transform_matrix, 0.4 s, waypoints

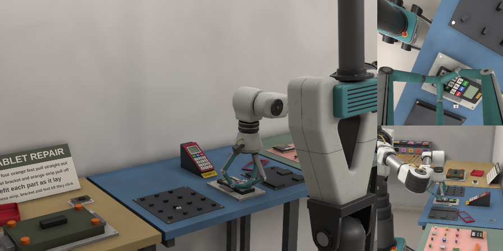R 401 -94 -8, 1 0 -100, 99 -12 1, 0, tips 0 -3 162, 4 3 163, -5 3 163. Base. Camera -651 942 608, 76 -59 -26, -62 -79 -1
matrix: 0.124 0.992 0.014 0.401 0.992 -0.125 0.000 -0.094 0.002 0.014 -1.000 -0.008; gripper: 0.000; thumb: 0.000 -0.003 0.162; index: 0.004 0.003 0.163; middle: -0.005 0.003 0.163
base: 0.000 0.000 0.000

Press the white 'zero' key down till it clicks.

matrix: 0.126 0.992 -0.002 0.400 0.992 -0.126 -0.002 -0.087 -0.003 -0.002 -1.000 0.007; gripper: 0.015; thumb: 0.000 0.007 0.158; index: -0.012 -0.006 0.155; middle: 0.011 -0.006 0.155
